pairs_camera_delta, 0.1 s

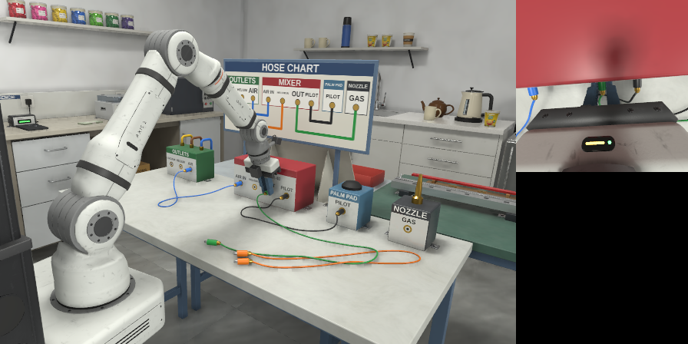R 32 61 1256, 20 84 51, 77 19 -61, 14. Base. Camera 450, 2 -96 -27

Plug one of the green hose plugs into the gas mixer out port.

position x=-1 y=+0 z=-1 rotation rx=-0.4 ry=-0.1 rz=+0.3 grip=+16 | base forward=+0 left=+0 turn_left=+0.0
